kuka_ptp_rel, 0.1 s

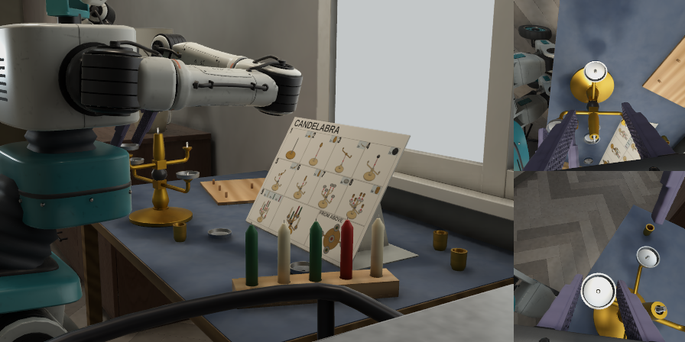R joints 85 3 -77 110 -90 69 0, 251 191 201, -17 56 -81, 96 29 0, 52. L joints 119 91 -89 123 -59 96 -34, 323 314 266, 12 -38 -92, 95 30 1, 69. Torso joints 257. Base. Camera -299 -1094 401, 57 80 -19, 81 -58 0

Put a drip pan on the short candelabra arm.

R: PTP_REL {A1 -0.26, A2 0.07, A3 -0.29, A4 0.06, A5 -0.30, A6 -0.20, A7 -0.07}
R: GRIP(42.0)
